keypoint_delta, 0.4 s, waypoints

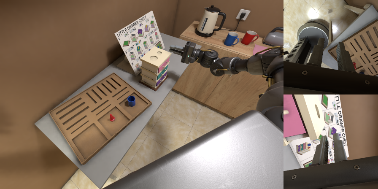R 176 428 666, -88 2 48, -1 -100 1, 12. L -495 293 79, 0 100 0, 9 0 100, 26. Base. Camera 640, 0 79 61, 100 0 0

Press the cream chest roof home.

R457463485512544493503570498 L500500501499500499498500499 B500500499
